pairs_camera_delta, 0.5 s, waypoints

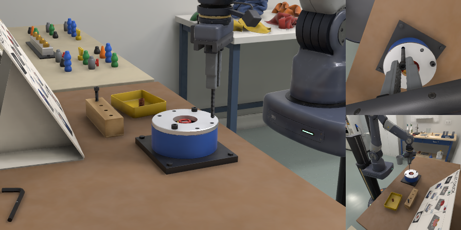R 81 -68 1133, 0 94 33, -37 30 -88, 11. Base. Camera 1329, 0 -95 -33

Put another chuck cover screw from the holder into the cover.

position x=-1 y=+16 z=+7 grip=-11 | base forward=+0 left=+0 turn_left=+0.0
